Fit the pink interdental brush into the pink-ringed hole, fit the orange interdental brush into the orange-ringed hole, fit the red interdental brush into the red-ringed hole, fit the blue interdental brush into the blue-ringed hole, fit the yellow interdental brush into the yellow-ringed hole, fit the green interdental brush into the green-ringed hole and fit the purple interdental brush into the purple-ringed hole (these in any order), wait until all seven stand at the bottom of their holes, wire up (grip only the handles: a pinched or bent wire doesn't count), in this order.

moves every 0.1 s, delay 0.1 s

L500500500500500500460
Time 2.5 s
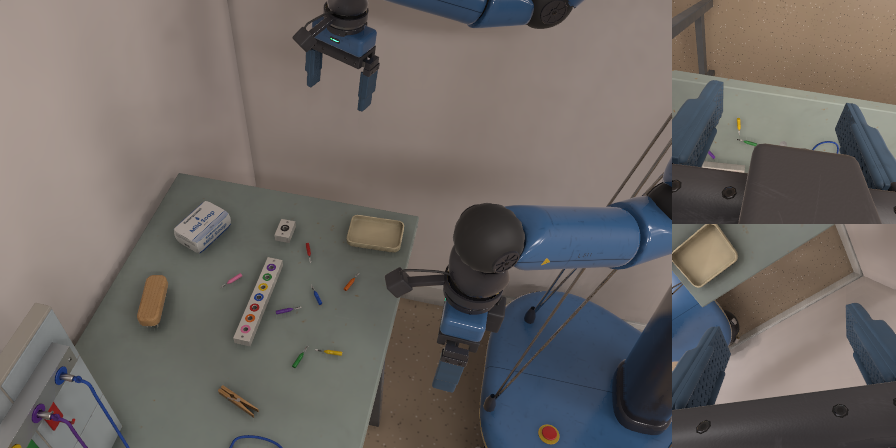C549 R500679482491600498418493557094e582641493 L536698368492600498474496403094e612664397

L497499505503504502460
L492499512507510506460
L487499520509513508500
L483499526509514508500
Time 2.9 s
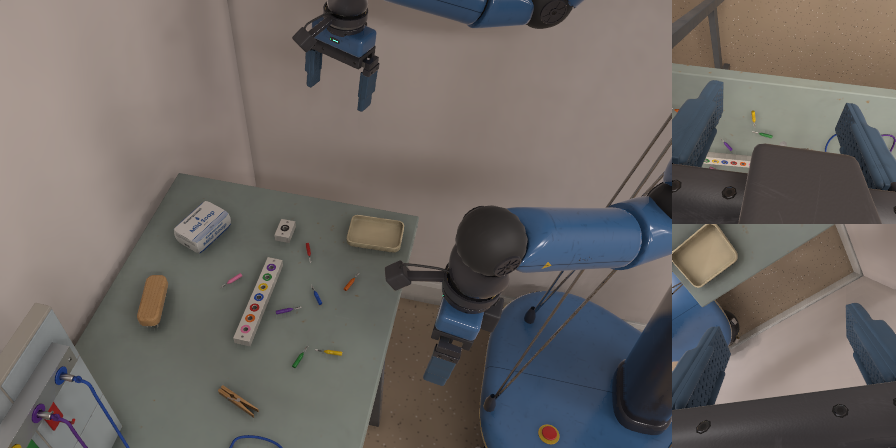C549 R500679482491600498418493557094e582641493 L534698371487599506465501406088e612664397

L480499531510514508460
L478498534510514508460
L474498538510514509466
L473498541510514509500
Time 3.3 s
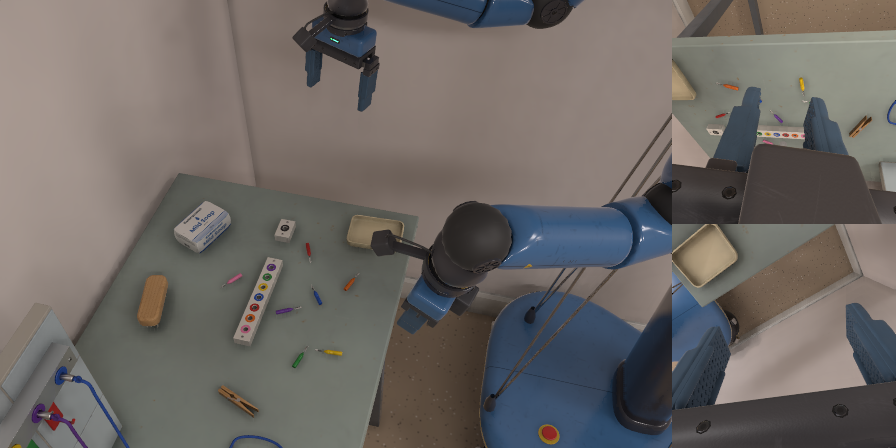C549 R500679482491600498418493557094e582641493 L525698385478595524445508417031e611664396

L472498542510514508500
L471498544511514508500
L471498545511514509500
L470498545510514509500
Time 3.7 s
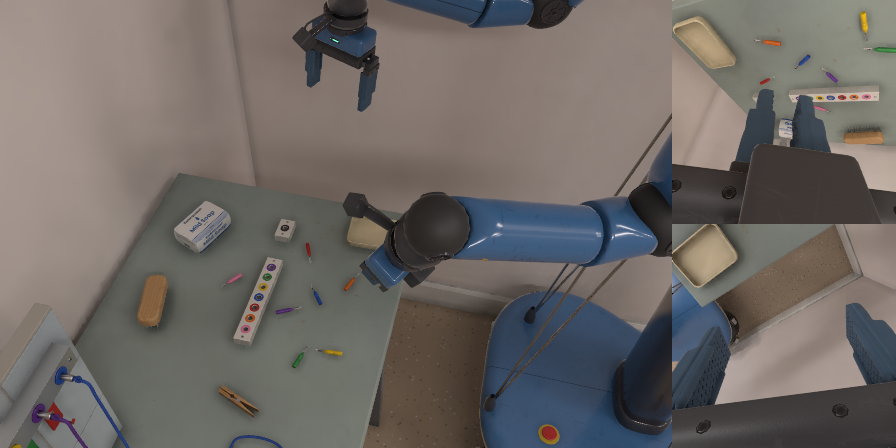C549 R500679482491600498418493557094e582641493 L512697405474586543427512432018e604664395

L470498544510514508500
L472497543510514508500
L473497541510513509500
L474498539510513509500
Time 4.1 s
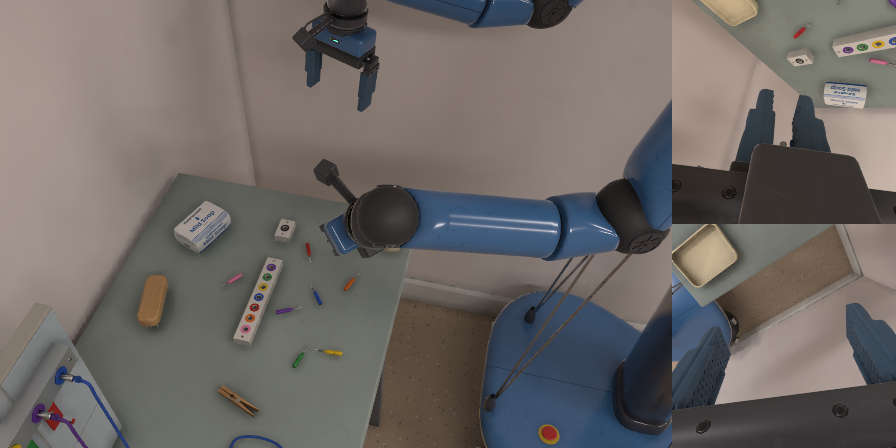C549 R500679482491600498418493557094e582641493 L499696424476576561413511452018e594662395

L477498535510514508500
L480498531510514508500
L483499526510514509500
L486499521510514509500
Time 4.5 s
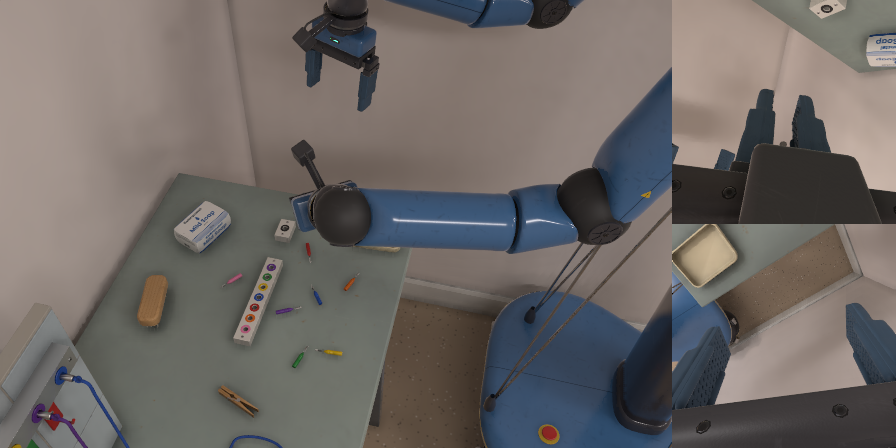C549 R500679482491600498418493557094e582641493 L489696439481562576404505472018e582658396

L491499513508510506500
L496499505
R501499500
hold
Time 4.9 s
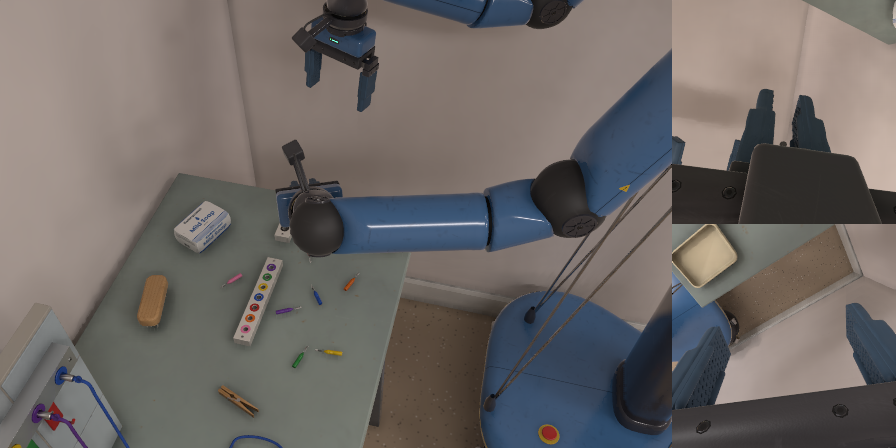C549 R500679482491600498418494557094e582641493 L486696444487554583401500484018e573655397

hold
hold
R500501500
R500504500e500504500 L500504500e500504500
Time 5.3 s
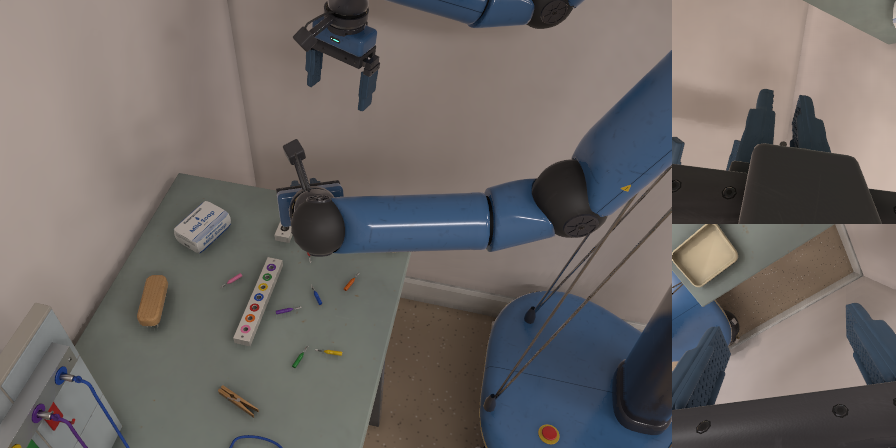C549 R501679482491600498418493557094e582641494 L486696444486554583401500484018e573655397

R500511500e500511500 L500511500e500511500
R500518500e500518500 L500518500e500518500
R500523500e501521500 L500523500e499520500
R500524500e501521500 L500524500e499520500
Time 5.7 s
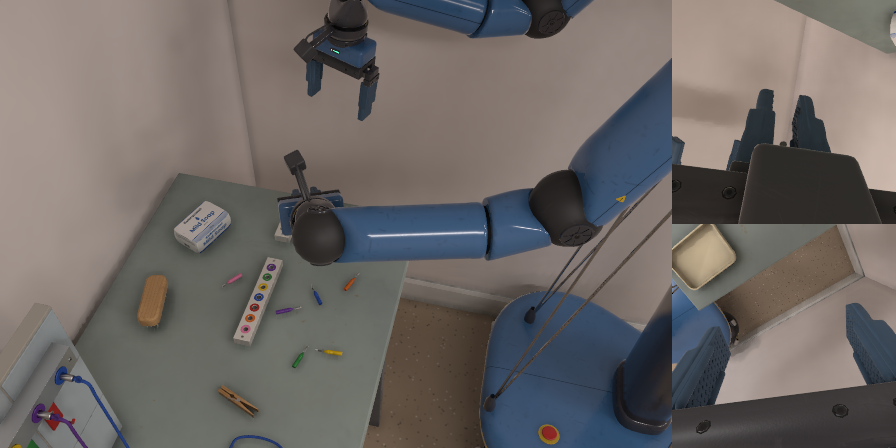C549 R500685482491600498418493557094e582646494 L486702444486554583401500484018e573659397

R500523500e501521500 L500523500e499520500
R500520500e500520500 L500520500e500520500
R501518500e500520500 L501518500e500520500
R501518500e500520500 L501518500e500520500
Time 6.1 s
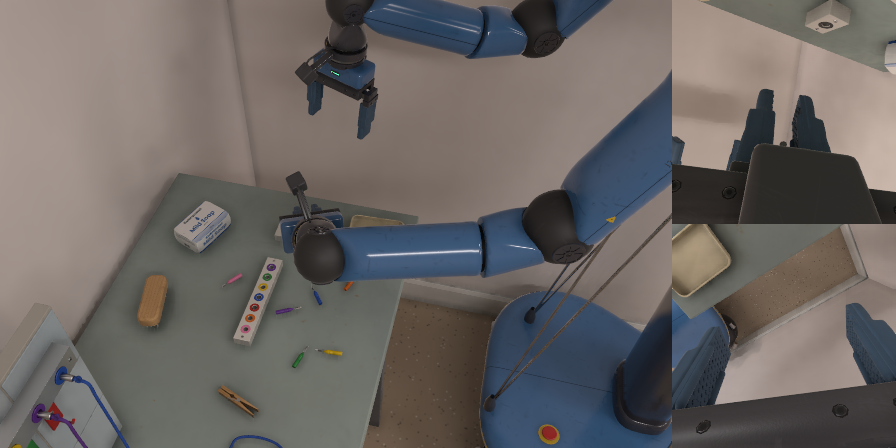C549 R500695482491600498418493557094e583655494 L486712444486554583401500484018e573668397

R500519500e500520500 L500519500e500520500
R500519500e500520500 L500519500e499520500
R500519500e500520500 L500520500e500520500
R500518500e500520500 L500519500e500520500
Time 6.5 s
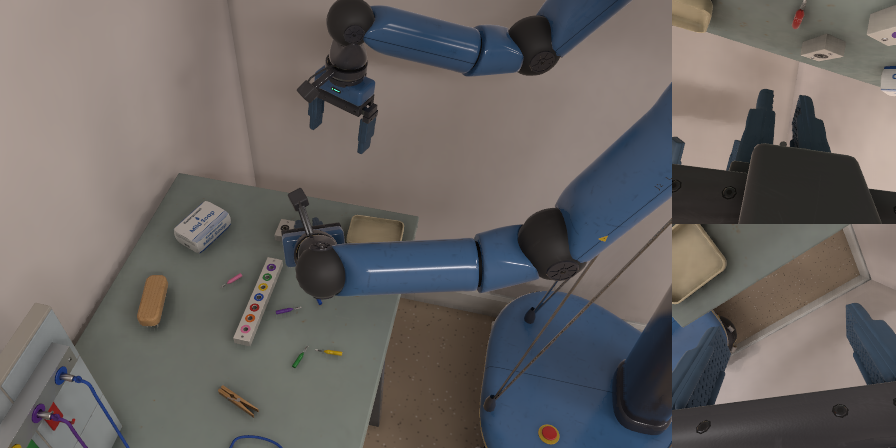C549 R500704482491600498418493557094e583664494 L486721444486554583401500484018e573677397

R500514500e499519500 L500513500e501520500
R500507500e499512500 L501506500e501513500
hold
R501499500
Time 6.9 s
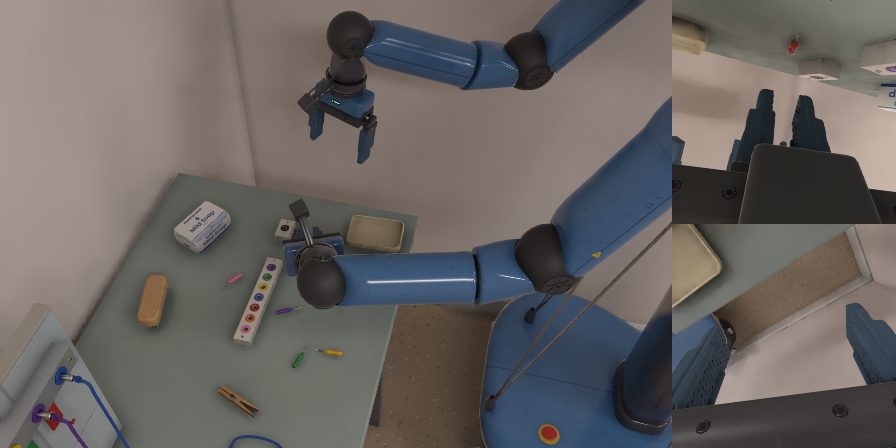C549 R500709482491600498418493557094e582671493 L486726444486554583401500484018e574685397

hold
hold
L499513500
L498524501
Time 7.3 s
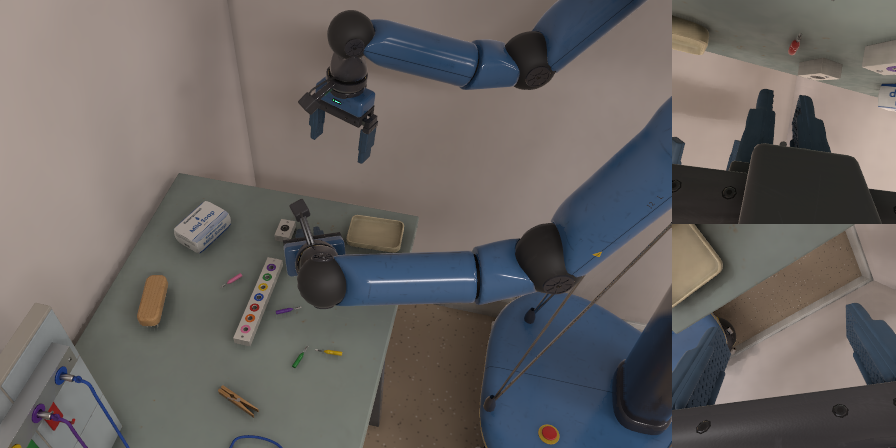C549 R501709482491600498418493557094e582671494 L486726444486554583401500484018e574685397

L498520503500499501500
L499511504
L500508504
L500506503
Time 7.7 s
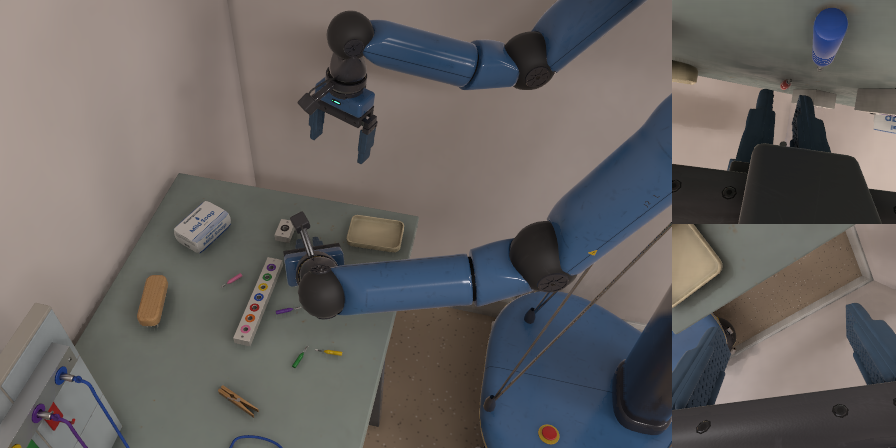C549 R500709482491600498418493557094e582671494 L485734445485554583401500483018e572684397

L500504501
hold
hold
hold
L501500500
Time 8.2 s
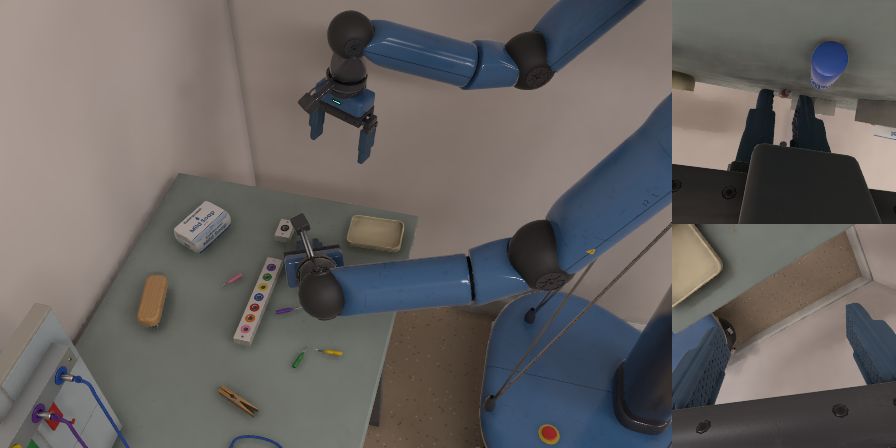C549 R500709482491600498418493557094e582671494 L485736446485554583401500483018e571684397

L501501500
L500501500
hold
hold
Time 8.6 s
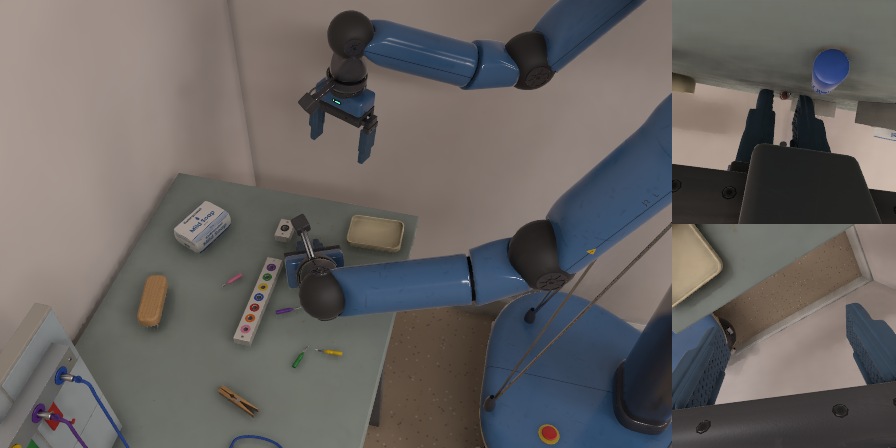C549 R501709482491600498418493557094e582671494 L485736446485554583401499483018e571684397

hold
L500501500
hold
L501501500
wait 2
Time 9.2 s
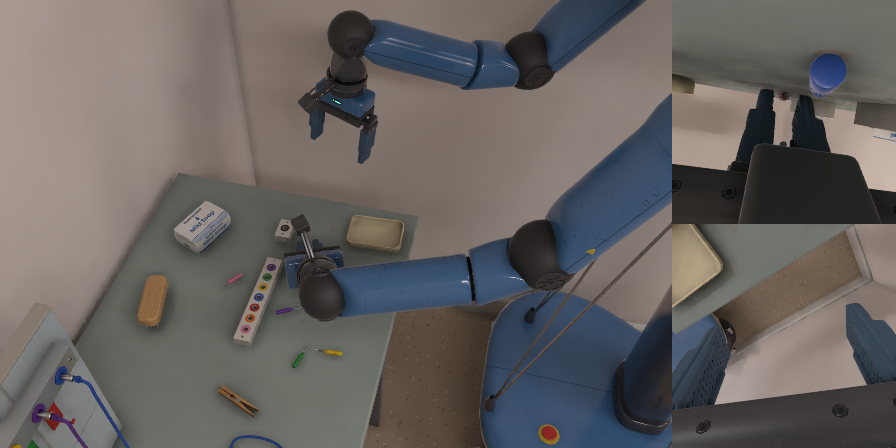C549 R501709482491600498418493557094e582671494 L485736446485554583401499483018e571684397

L500501500500500499488
hold
hold
hold
hold
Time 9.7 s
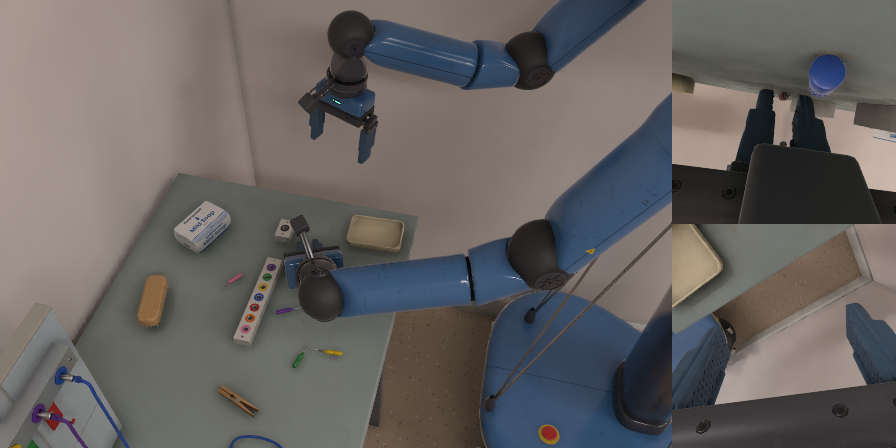C549 R501709482491600498418493557094e582671494 L485736446486554583401500483018e571683397

hold
hold
hold
L501492500496505505500
L501484499492510509500
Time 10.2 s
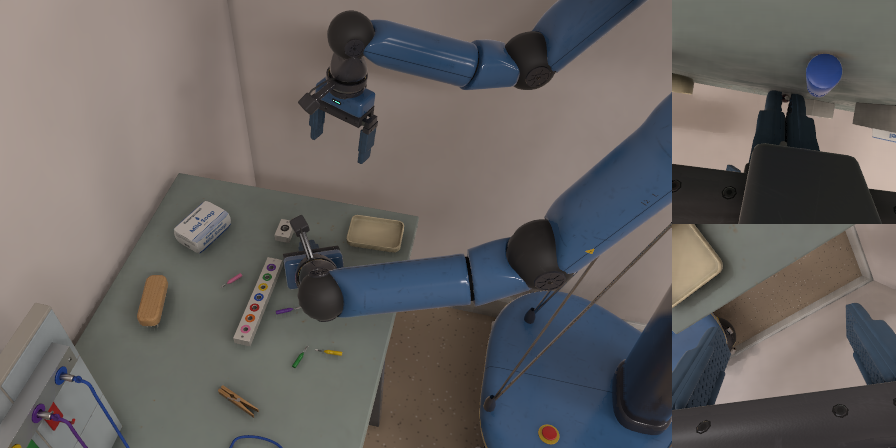C549 R501709482491600498418493557094e582671494 L485736445485554583402500483006e571683397

L499483497490512510500
L498487496490512510500
L497491495491512510500
L496494493491512510500
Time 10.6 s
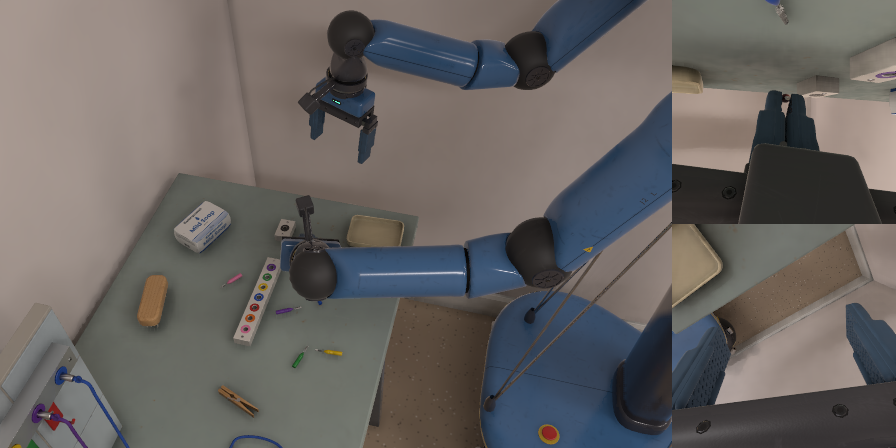C549 R501709482491600498418493557094e582671494 L485730444490563577401484500006e570683398

L496495492491512510500
L496496491491512510500
L495497490491511510500
L495497489491511510500
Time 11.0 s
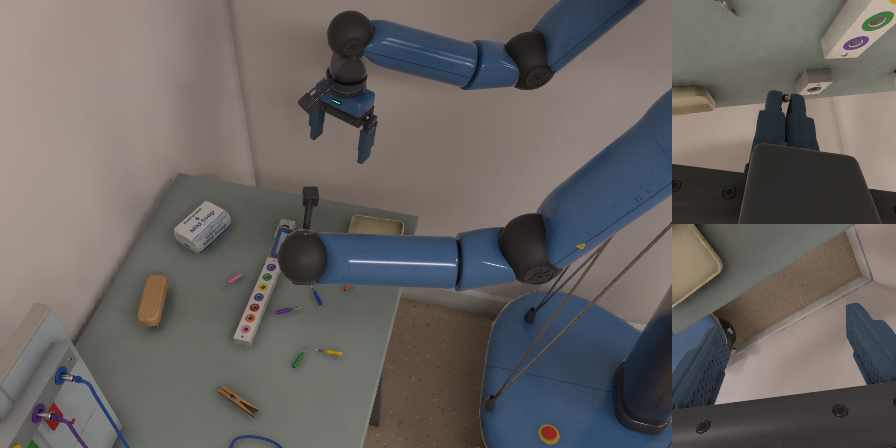C549 R500709482491600498418493557094e582671494 L483728441493572569407470521006e567681399

L495498489490511510500
L495498489490512510500
L495498488491512510500
L494498487491511510500
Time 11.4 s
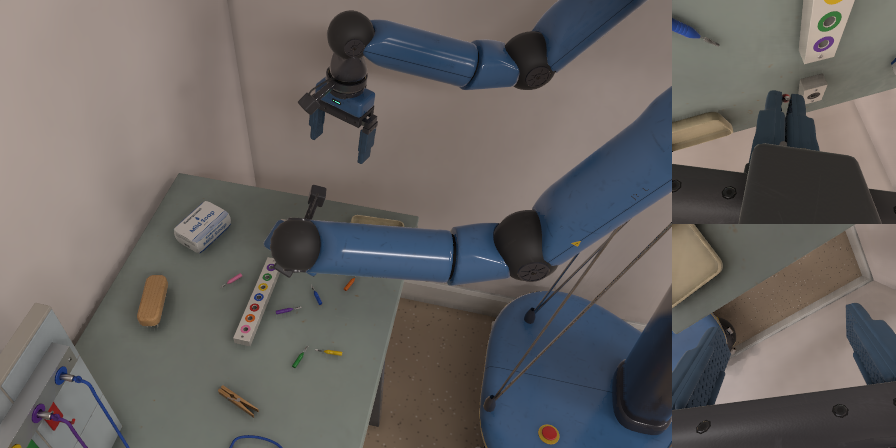C549 R501709482491600498418493557094e582671494 L481727436493580559418461542006e565680399

L494498487491511510500
L494498487490512510500
L494498487490511510500
L494498488491511510500
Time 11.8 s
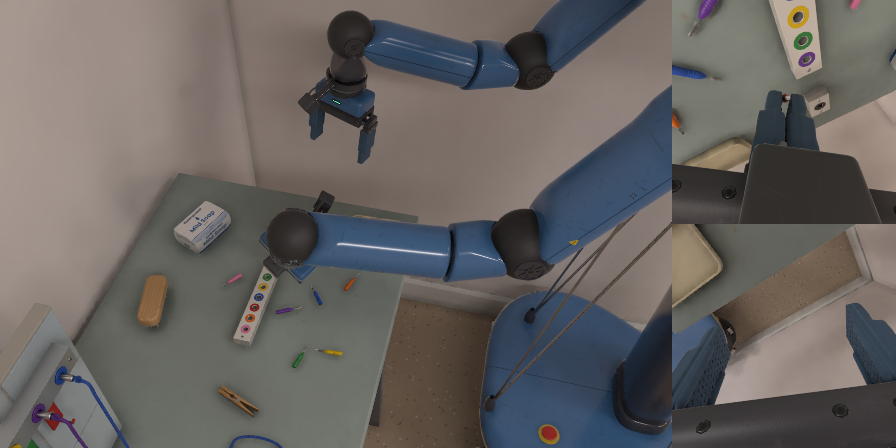C549 R500709482491600498418493557094e582671494 L478726430489586549434457561006e564679399

L494499487491512510500
L494498487491511510500
L494498487491511510500
L495499488490512510500
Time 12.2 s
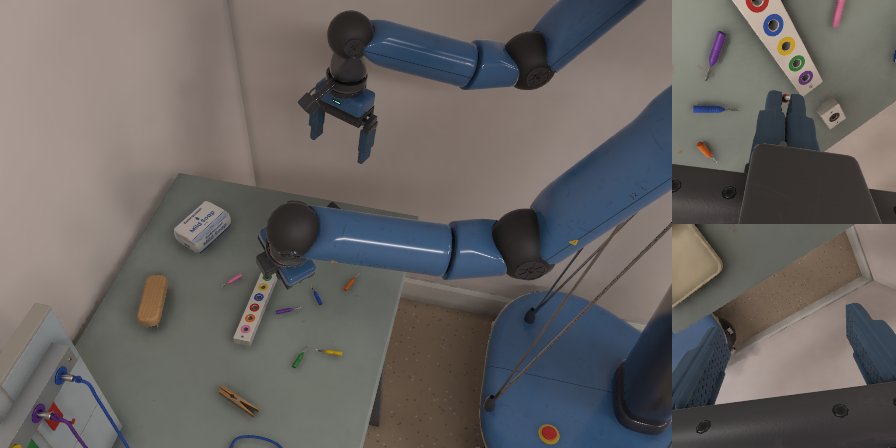C549 R500709482491600498418493557094e582671494 L475726424483590539453458577006e565680399

L495498488490511510500
L494498488491511510500
L494499489491512510500
L495499490491511511500
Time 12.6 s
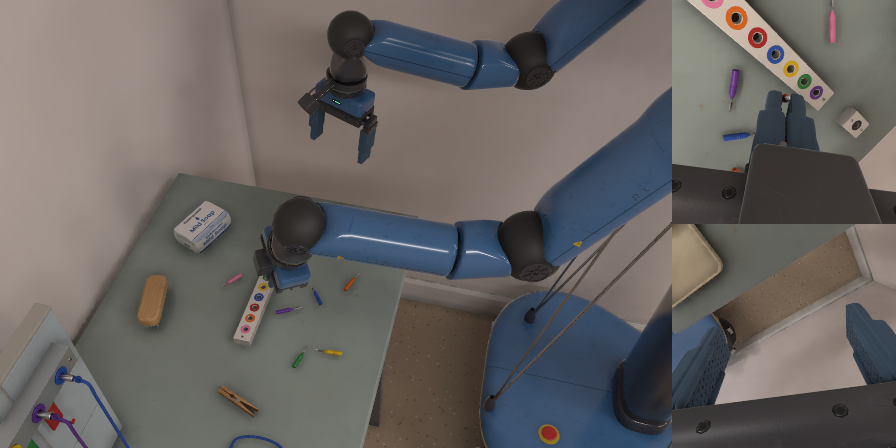C549 R501709482491600498418493557094e582671494 L473725419475592530474464590006e566681399

L496499490491511511500
L495499491491512510500
L495500492490511510500
L495501493490511510500
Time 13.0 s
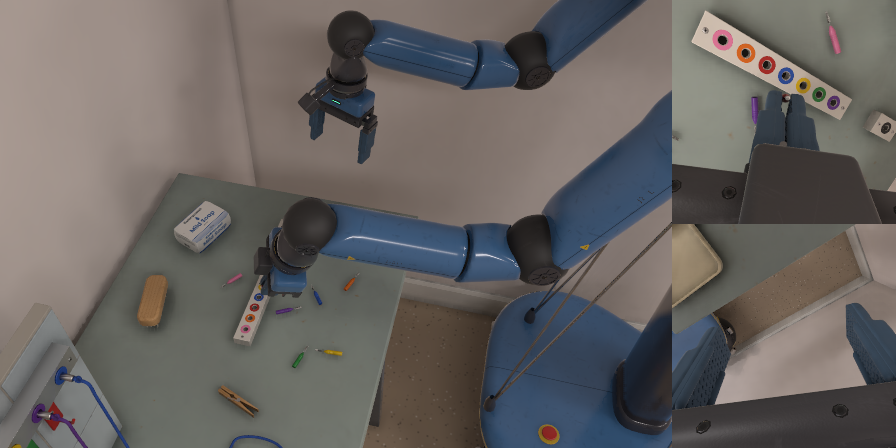C549 R501709482491600498418493557094e582671494 L470725414465591522496475597006e570683399

L495503494491511510500
L494504496491511510500
L494507498491512511500
L494508500492511510500
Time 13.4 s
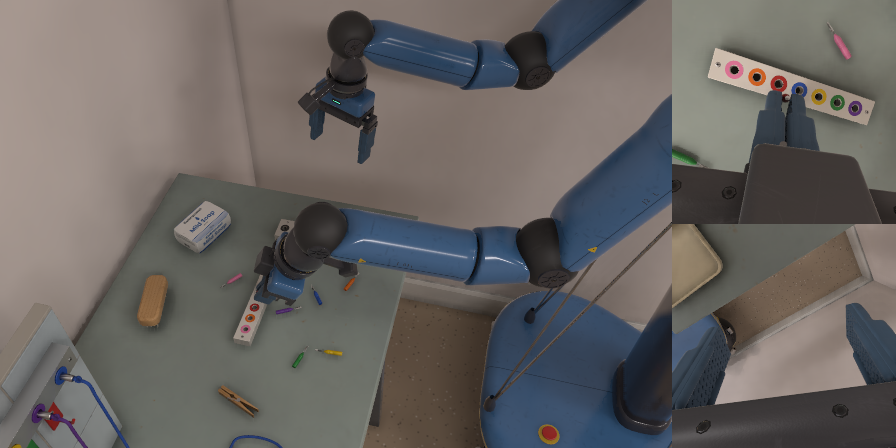C549 R500709482491600498418493557094e582671494 L468726412455588516516490598006e574685399

L496506500495506506500
L498501500498502502500
hold
hold
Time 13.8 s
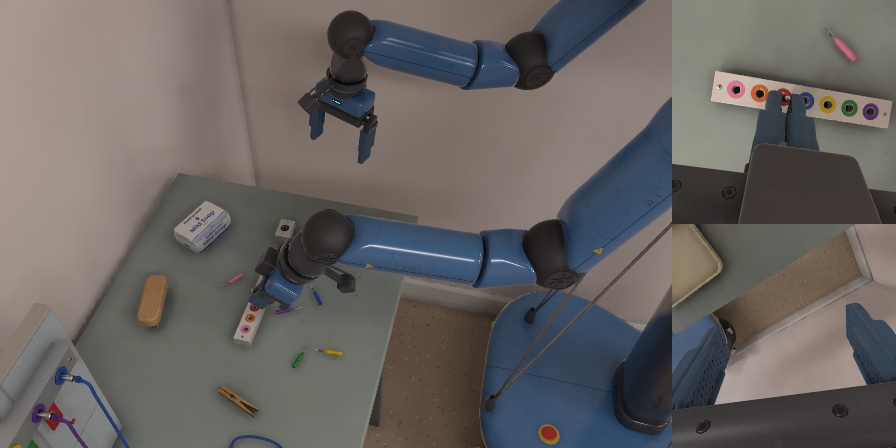C549 R501709482491600498418493557094e582671494 L466728412448584514527500596006e576686399

L500503500
L500507501
L500508501
L500507500
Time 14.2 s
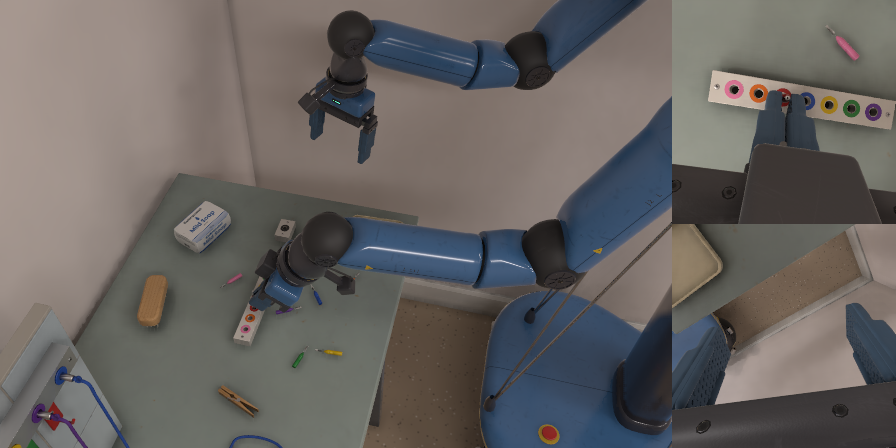C549 R501709482491600498418493557094e582671494 L466731412448584514527500596006e576686399

L500507500
L500508500
L500505500
hold
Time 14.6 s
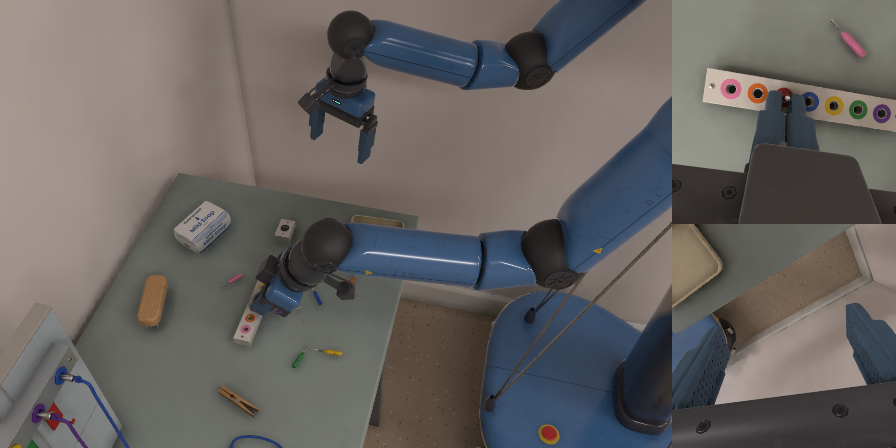C549 R500709482491600498418493557094e582671494 L465734412448584514527500596006e576686399

hold
L501500500500500500515
L500500500500500500507
hold
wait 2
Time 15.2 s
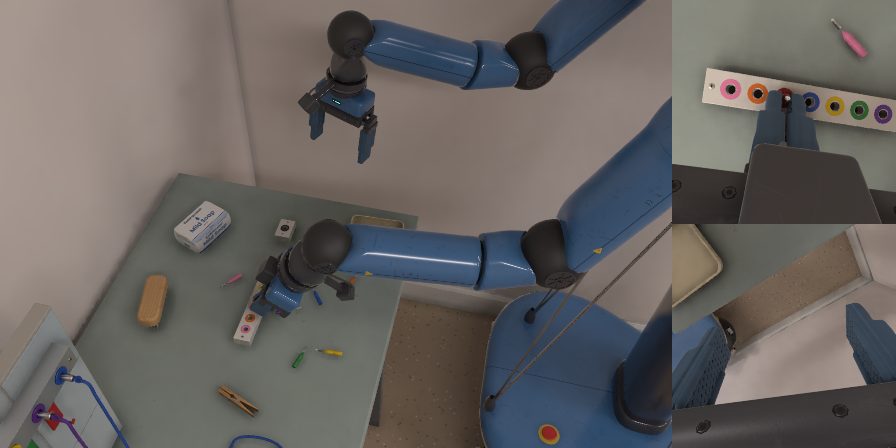C549 R501709482491600498418493557094e582671494 L465734412448584514527500596010e576686399

hold
hold
hold
R505498518500500500466 L507494499494505498500
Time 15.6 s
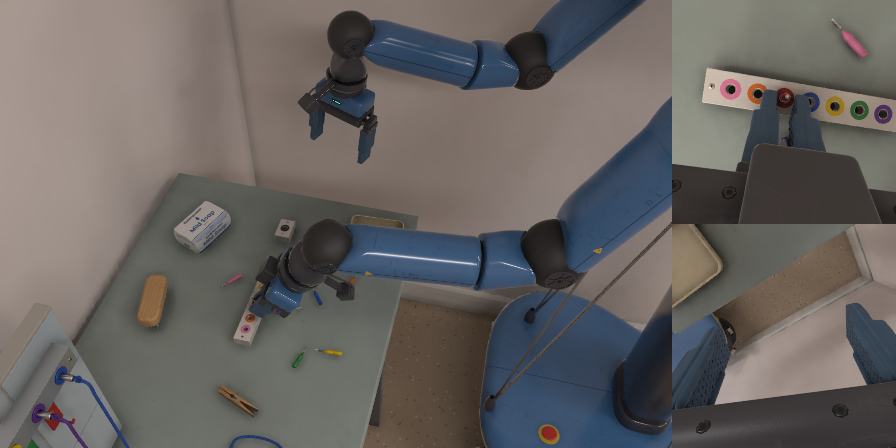C549 R501709482491600498418493557094e582671494 L465734412448584514527500596013e576686399

R510497537 L514488498489510496505
R512497545 L515488499487512495500
R512497542 L513492501486512495500
R507498525 L512495503486512495500
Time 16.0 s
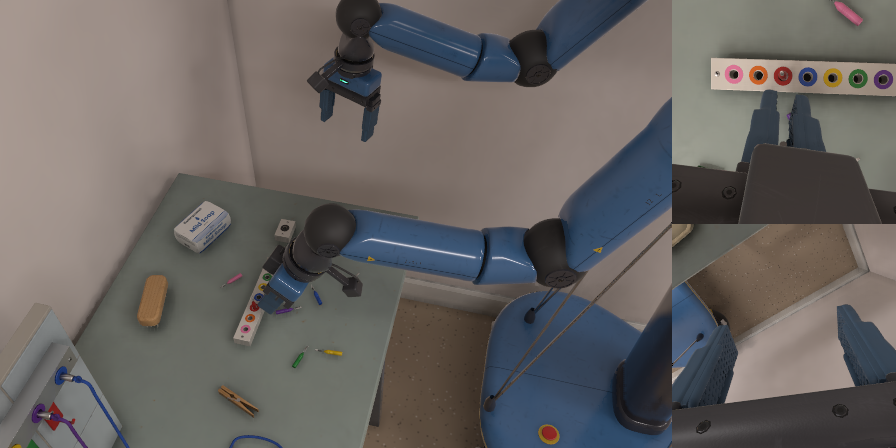C549 R505708498490600498418493557074e585674499 L471730411455589508541513590013e577686400

R502500507 L511497503487512495500
L511497504487512495500
L512498504487511495500
L512498506487511495500
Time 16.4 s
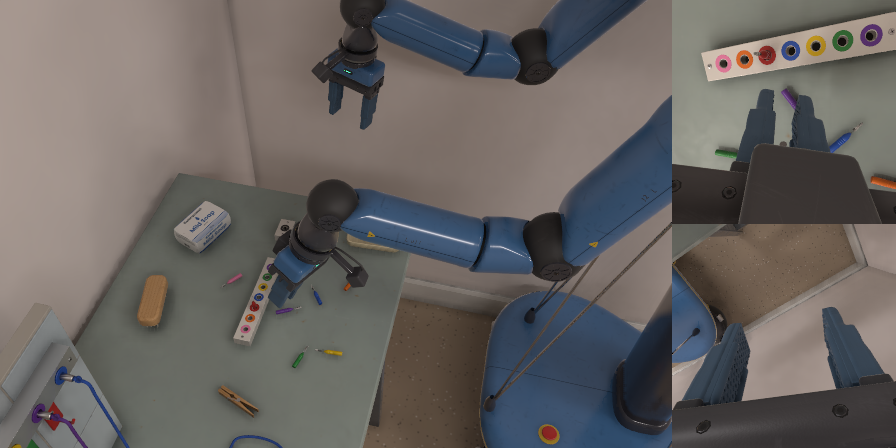C549 R506708501491600498418494557060e587675502 L476729413462592497558527577018e577686403

L513498507486512495500
L513498507486512495500
L513499507487511495500
L513500507487511495500
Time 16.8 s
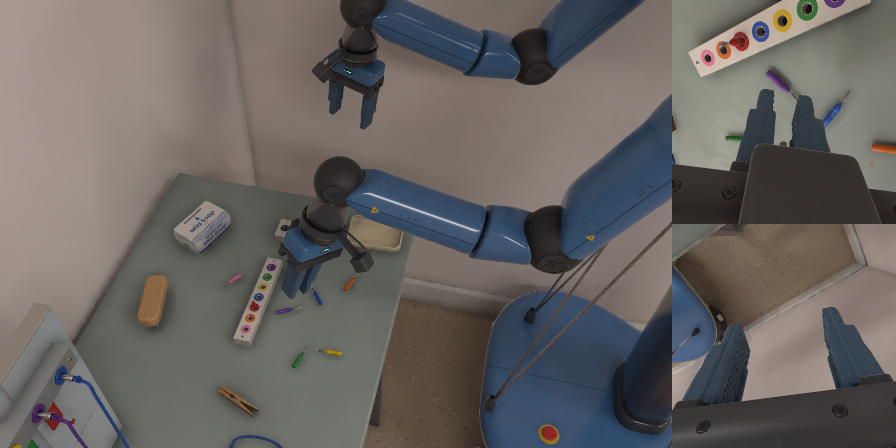C549 R506708502491600498418494557060e587675502 L481728416467593484573536558018e577686406

L514500507487512495500
L515499507487512495500
L515499508486511495500
L514499508486511495500
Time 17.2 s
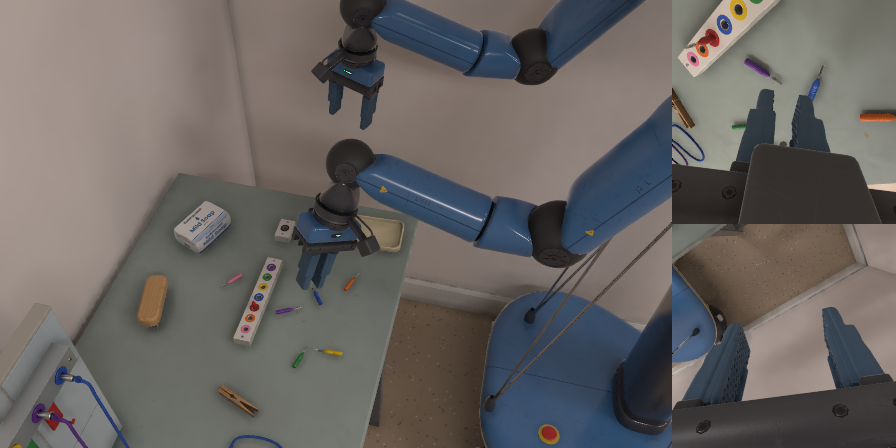C549 R506708501491600498418493557060e587675502 L488728419469591470584540536018e580687409

L514499508487512495500
L514499508487512495500
L514500507487512495500
L514500507487511495500
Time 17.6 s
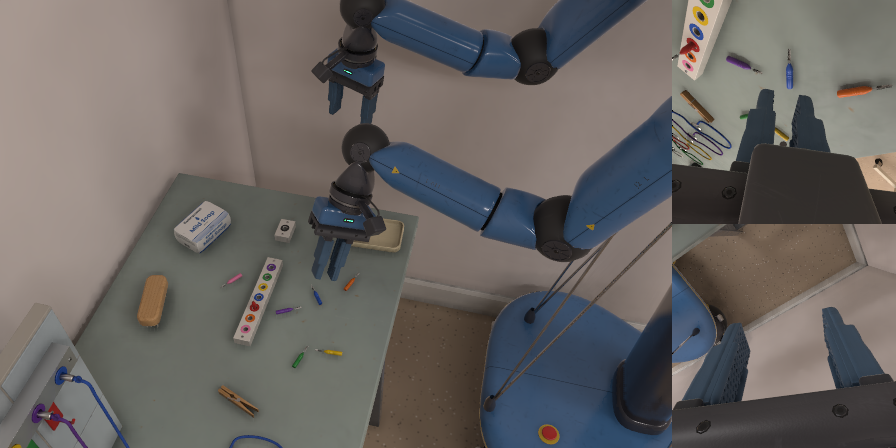C549 R506708502491600498418493557060e587675502 L494727423469585458592539512018e583687412

L513499507487511495500
L512499507486512495500
L512500507486512495500
L511500506487512495500
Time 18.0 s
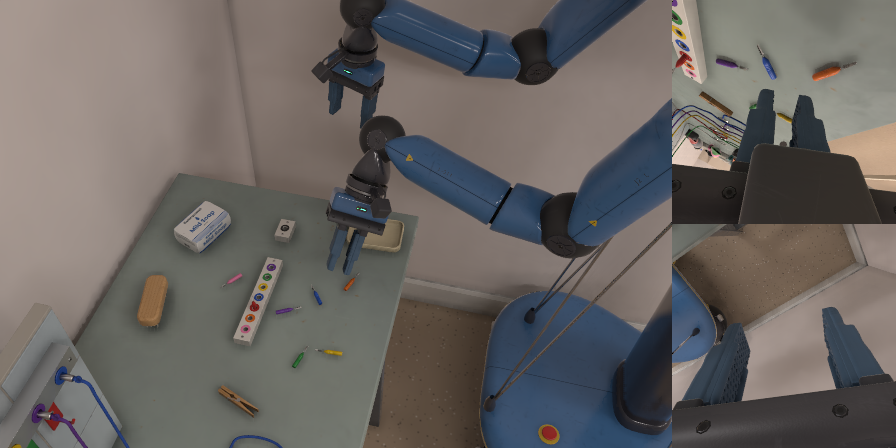C549 R506708502491600498418493557060e587675502 L500727426467577446594531487018e586688415

L510501505487512495500
L509502504487511495500
L508502504487511495500
L507503503487512495500
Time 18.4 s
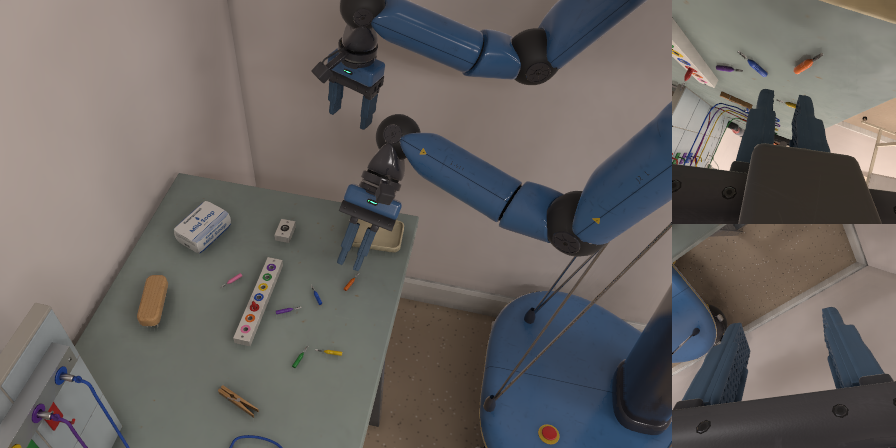C549 R506708502491600498418493557060e587675502 L504728428462568438592519465018e589689416

L505505501487512496500
L502508499487512496500
L501510498487511495500
L500506499492506497500
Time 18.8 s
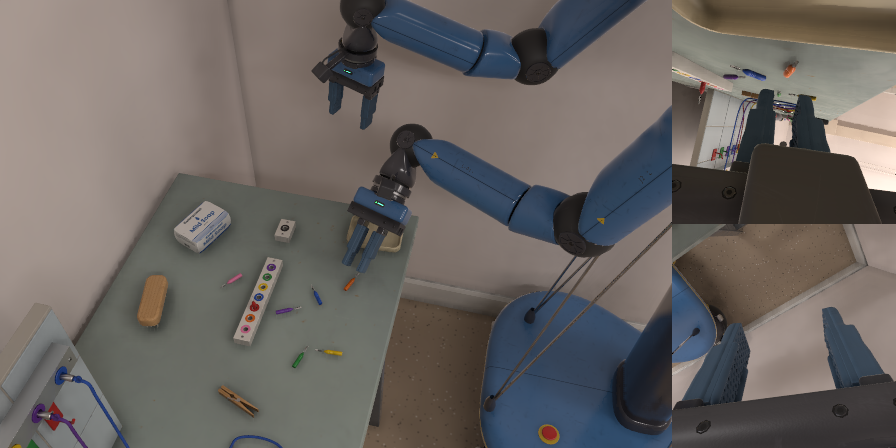C549 R506708502491600498418493557060e587675502 L506731428455558432584503446018e592690416

hold
hold
L500500500
L500501499
L498505496
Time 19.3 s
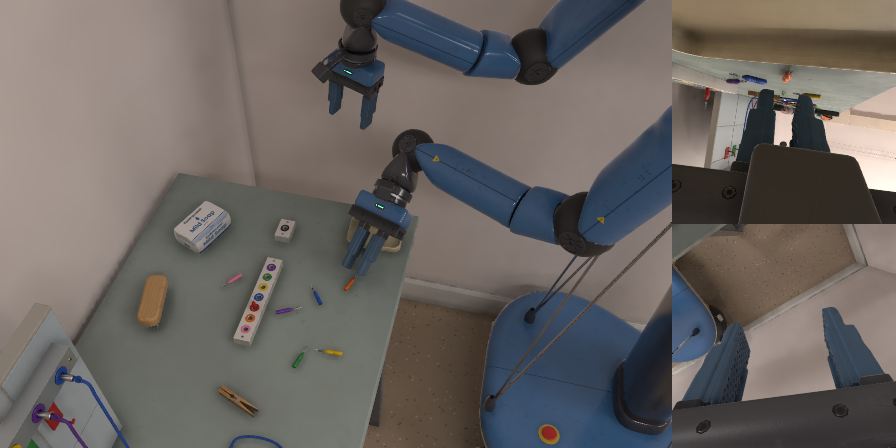C549 R506708502491600498418493557060e587675502 L505732428453556431583500444018e593690416

L496510494
L496511495
L498508497
L499504499
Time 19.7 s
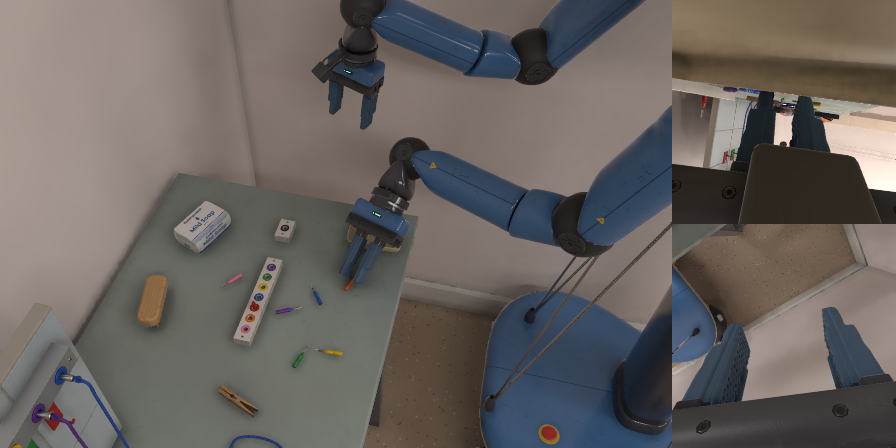C549 R506708502491600498418493557060e587675502 L504735426453556431583500444018e592690416

hold
L500501499500501500489
hold
hold
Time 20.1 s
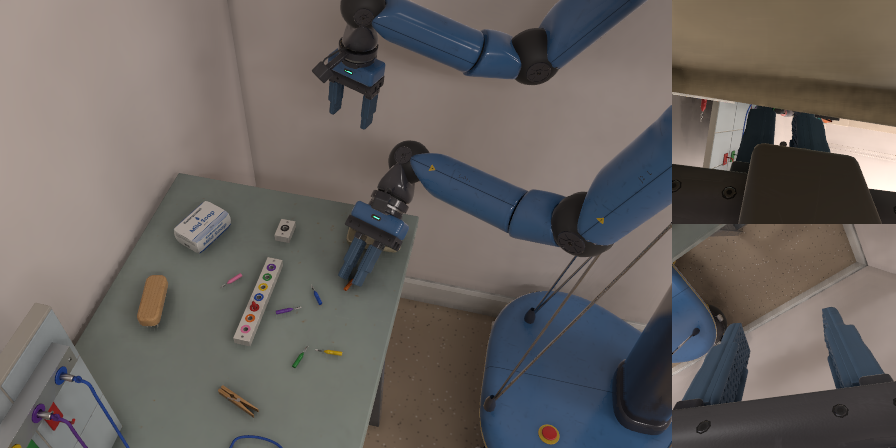C549 R506707502491600498418493557060e587675502 L504736426453556431582500443018e592690416

hold
hold
L500501500
L500501500500500500497
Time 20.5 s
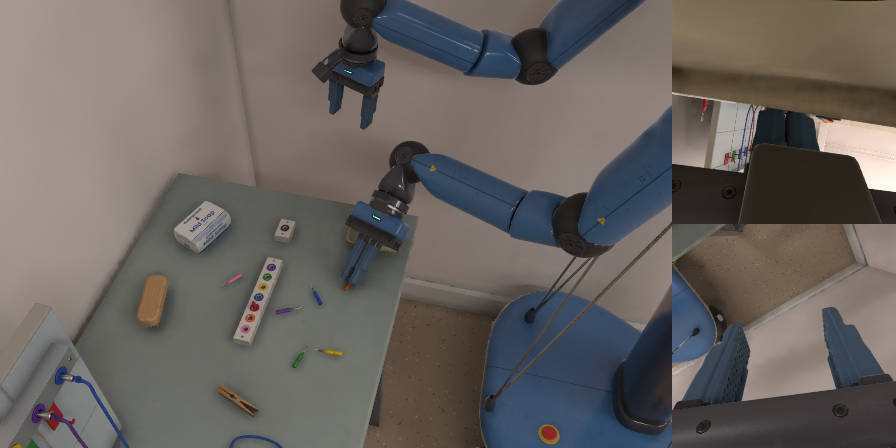C549 R506708502491600498418493557060e587675502 L504736426453555432582500443006e592690416

hold
hold
L500492499506495502507
L499484499512490504500
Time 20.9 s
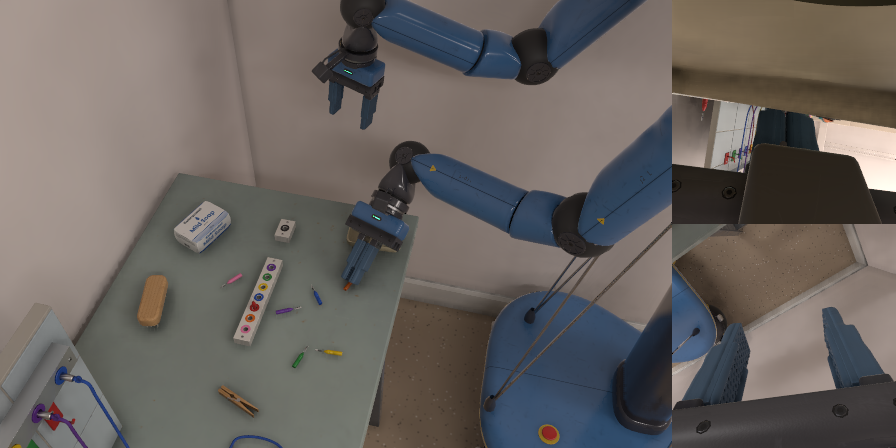C549 R506708502491600498418493557060e587675502 L504736426453556432583501444005e592690416

L496483498514488504500
L494487496513488505500
L493491496513488505500
L492494496513488505500
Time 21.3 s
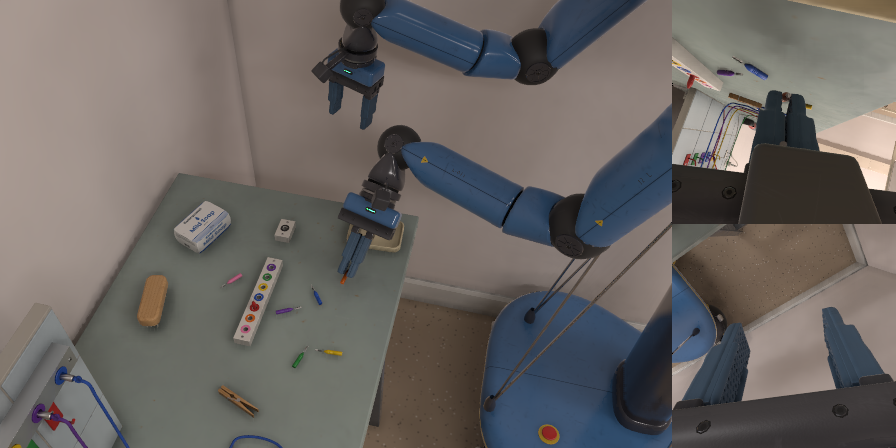C549 R506708502491600498418493557060e587675502 L502730425460567437591517462006e590689415

L490495495514488505500
L489496494514488505500
L489497493513488505500
L488498493513489505500
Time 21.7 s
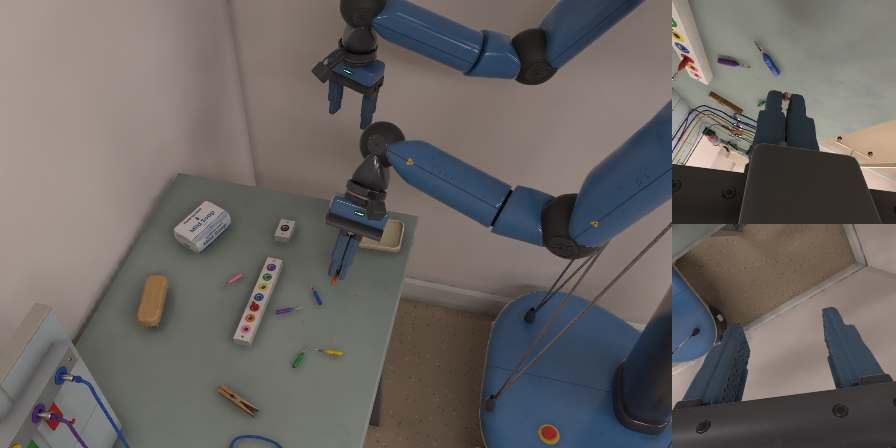C549 R506708502491600498418493557060e587675502 L497728422466576445594530484006e586688414

L487498493514489505500
L487498493514488505500
L487498492513488505500
L486498492513489505500
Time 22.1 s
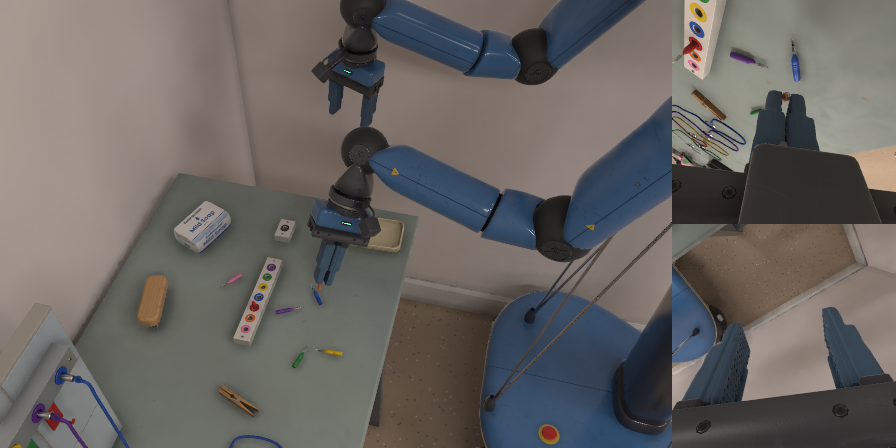C549 R506708502491600498418493557060e587675502 L492727419469584456592538508006e582687412

L485498492513489505500
L485498492514489505500
L486498492514488505500
L486498492513488505500
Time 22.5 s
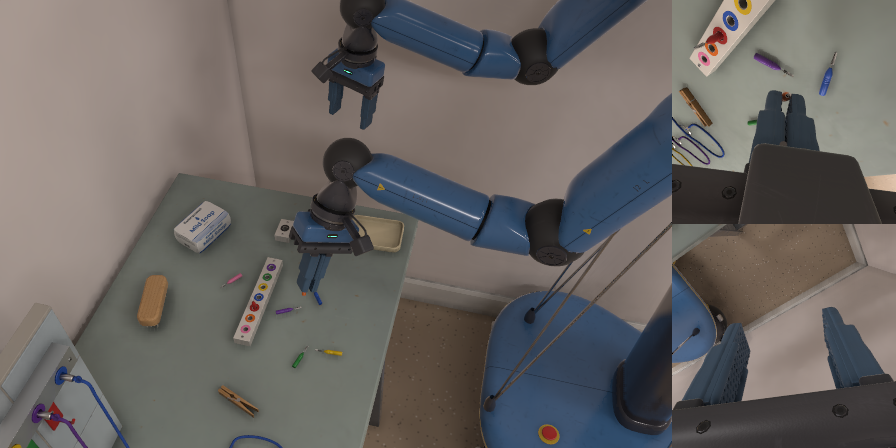C549 R506708502491600498418493557060e587675502 L485727416469590469586540532006e579686410

L486498492513489505500
L485498492513489505500
L486498492514488505500
L487499492514488505500
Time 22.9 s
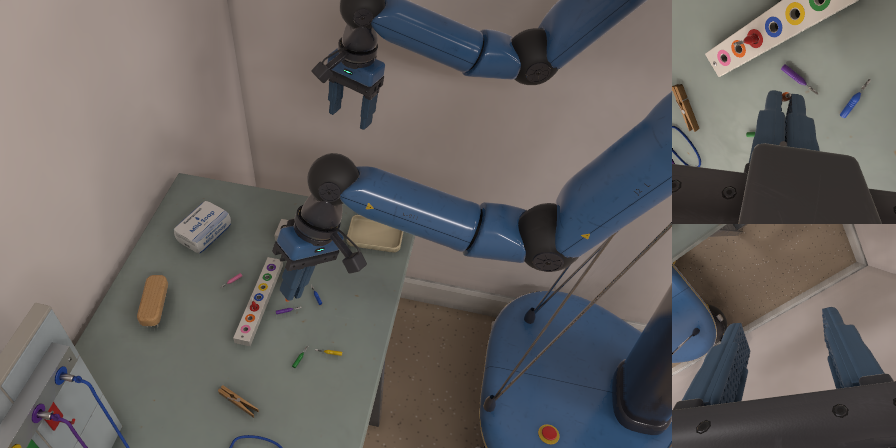C549 R506708502491600498418493557060e587675502 L478726412467593482575537555006e575685406

L487499492513489505500
L487499493513489505500
L488499494513488506500
L489499495514488506500
